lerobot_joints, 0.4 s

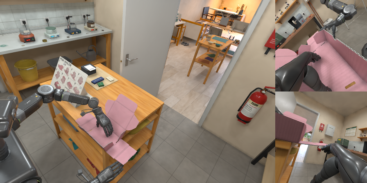R joints 62 54 -115 127 -47 -92 136, 438 -198 807, 78 16 -60, 62 -33 71, 96, tips 15 -13 123, 21 106 124, 4 106 125, -13 107 122, -28 104 102. L joints 98 27 -103 77 126 -52 -55, 538 37 865, 2 -3 -100, -1 100 -3, 96, tips 15 13 122, 21 -105 124, 4 -106 125, -13 -107 122, -28 -104 102. Torso joints 231. Base. Camera 98 -566 1807, 63 49 -60, 67 -73 11
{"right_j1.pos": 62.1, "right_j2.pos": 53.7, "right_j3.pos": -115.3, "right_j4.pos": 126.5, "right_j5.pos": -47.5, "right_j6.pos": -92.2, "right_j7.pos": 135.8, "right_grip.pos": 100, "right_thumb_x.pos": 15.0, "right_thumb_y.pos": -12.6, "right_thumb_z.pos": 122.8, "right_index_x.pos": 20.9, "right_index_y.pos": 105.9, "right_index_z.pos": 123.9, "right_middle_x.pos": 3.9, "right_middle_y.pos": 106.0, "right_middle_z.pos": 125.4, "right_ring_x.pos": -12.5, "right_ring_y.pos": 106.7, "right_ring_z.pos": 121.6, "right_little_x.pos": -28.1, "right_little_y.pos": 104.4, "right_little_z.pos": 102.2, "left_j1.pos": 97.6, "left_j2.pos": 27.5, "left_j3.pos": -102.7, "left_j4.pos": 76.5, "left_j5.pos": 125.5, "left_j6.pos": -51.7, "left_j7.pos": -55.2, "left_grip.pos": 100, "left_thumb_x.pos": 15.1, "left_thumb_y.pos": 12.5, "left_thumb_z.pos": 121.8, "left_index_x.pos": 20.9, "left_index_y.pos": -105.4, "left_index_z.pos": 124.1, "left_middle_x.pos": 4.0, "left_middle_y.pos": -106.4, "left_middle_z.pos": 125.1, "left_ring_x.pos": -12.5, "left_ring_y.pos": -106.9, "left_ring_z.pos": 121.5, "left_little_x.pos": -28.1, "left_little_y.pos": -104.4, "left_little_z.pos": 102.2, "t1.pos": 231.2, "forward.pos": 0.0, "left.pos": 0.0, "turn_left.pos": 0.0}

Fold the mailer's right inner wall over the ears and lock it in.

{"right_j1.pos": 67.5, "right_j2.pos": 51.6, "right_j3.pos": -114.6, "right_j4.pos": 131.7, "right_j5.pos": -49.2, "right_j6.pos": -96.2, "right_j7.pos": 125.6, "right_grip.pos": 100, "right_thumb_x.pos": 15.3, "right_thumb_y.pos": -12.7, "right_thumb_z.pos": 122.2, "right_index_x.pos": 20.9, "right_index_y.pos": 105.9, "right_index_z.pos": 123.9, "right_middle_x.pos": 3.9, "right_middle_y.pos": 106.3, "right_middle_z.pos": 125.3, "right_ring_x.pos": -12.6, "right_ring_y.pos": 106.7, "right_ring_z.pos": 121.6, "right_little_x.pos": -28.2, "right_little_y.pos": 104.3, "right_little_z.pos": 102.2, "left_j1.pos": 96.5, "left_j2.pos": 27.0, "left_j3.pos": -103.4, "left_j4.pos": 75.9, "left_j5.pos": 125.2, "left_j6.pos": -51.7, "left_j7.pos": -55.7, "left_grip.pos": 92, "left_thumb_x.pos": 15.8, "left_thumb_y.pos": 7.4, "left_thumb_z.pos": 122.8, "left_index_x.pos": 20.8, "left_index_y.pos": -105.4, "left_index_z.pos": 124.1, "left_middle_x.pos": 4.7, "left_middle_y.pos": -100.5, "left_middle_z.pos": 127.1, "left_ring_x.pos": -12.5, "left_ring_y.pos": -106.9, "left_ring_z.pos": 121.5, "left_little_x.pos": -28.1, "left_little_y.pos": -104.4, "left_little_z.pos": 102.2, "t1.pos": 231.1, "forward.pos": 0.1, "left.pos": 0.0, "turn_left.pos": 0.0}
